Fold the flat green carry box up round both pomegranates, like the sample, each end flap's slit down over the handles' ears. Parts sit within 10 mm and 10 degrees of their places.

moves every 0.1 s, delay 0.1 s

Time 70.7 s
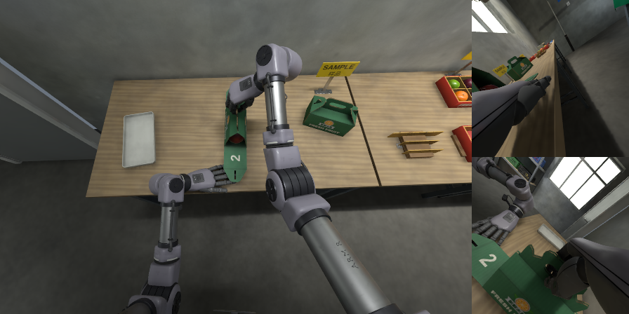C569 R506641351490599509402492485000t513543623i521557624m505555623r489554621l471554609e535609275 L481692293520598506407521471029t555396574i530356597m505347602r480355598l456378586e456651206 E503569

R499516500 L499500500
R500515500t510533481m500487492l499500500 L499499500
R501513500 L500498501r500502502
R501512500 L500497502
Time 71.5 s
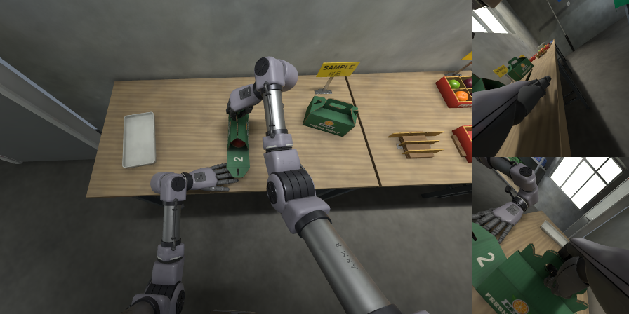C569 R505650351490599510402491484000t514544622i521557624m505555623r489554621l471554609e536611274 L481690294520598506407521471029t555396574i530356597m505347602r480357599l456378586e456651208 E503569

R505522499 L501491507501499499500r500498497
R506520499 L502490508501499498500r500498498
R504515499 L502487511501499497500r500497497
R502511500 L501486513501498496500r500500501l500499499
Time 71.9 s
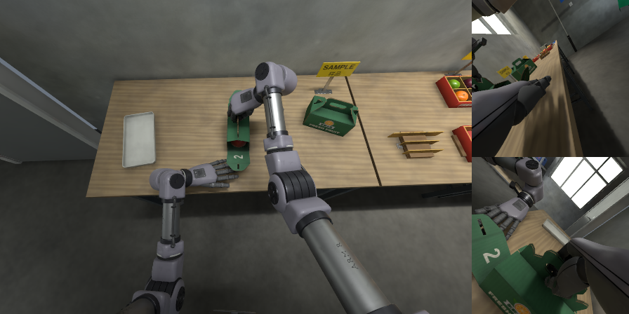C569 R507655351490599510402491484000t513544622i521558625m505556624r489554621l470554609e537612274 L482686298523597508408524469029t555396574i530356597m505347602r480354596l456379586e455651211 E503569

R502508500t509536477m500489495r500494497 L501488512501498496500
L501491508501499497500
L501495504r500501501
hold
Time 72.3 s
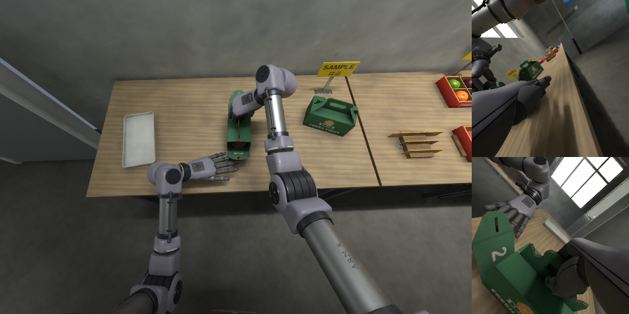C569 R507657351490599510402492484000t513544622i521558625m505556624r489554621l470554609e537612274 L483681302527596510410529468029t555396574i530356597m505347602r480355598l456378585e453651213 E503569

hold
hold
R500504499500500501500 L498496502
R500504499500500502500 L498491505501500499500
R499505500500500503500 L499486509501500498500r500499499
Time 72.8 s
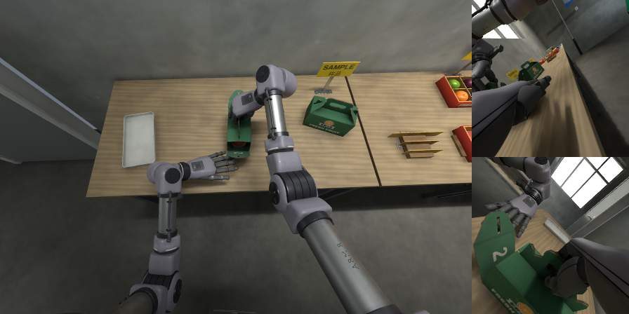C569 R507657351489599510402491484000t513544622i521558625m505556624r489554621l470554609e538613274 L482680303527596510410529468029t555396574i530356597m505347602r480356598l456378585e452651214 E503569

R499505500500500503500 L502482511501500496500
R500505500500500502500 L504480512499498495500
R500504500500500502500 L506480512498497495500
L506482511497497496500
